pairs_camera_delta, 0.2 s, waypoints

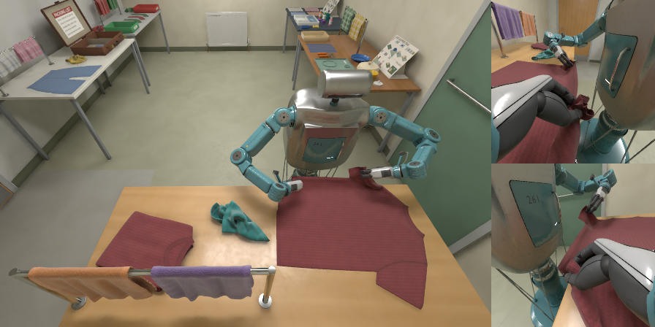R 251 97 1202, 3 -10 99, 100 1 -3, 0, tips 16 41 122, 21 57 124, 4 55 124. L 628 44 1181, -24 1 97, 94 -26 24, 1, tips 16 -42 123, 20 -58 125, 4 -58 124. Base. Camera 1793, -1 -70 -72

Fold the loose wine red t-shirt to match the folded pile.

R: position x=+0 y=+5 z=-9 rotation rx=+2.0 ry=+0.3 rz=+0.4 thumb thumb_x=+1 thumb_y=+13 thumb_z=-5 index index_x=-1 index_y=-9 index_z=-3 middle middle_x=+0 middle_y=-3 middle_z=-1 | L: position x=+0 y=+9 z=-21 rotation rx=+0.6 ry=-0.2 rz=+0.2 grip=-1 thumb thumb_x=+1 thumb_y=-13 thumb_z=-5 index index_x=+0 index_y=+10 index_z=-4 middle middle_x=+0 middle_y=+3 middle_z=-1 | base forward=+0 left=+0 turn_left=+0.0
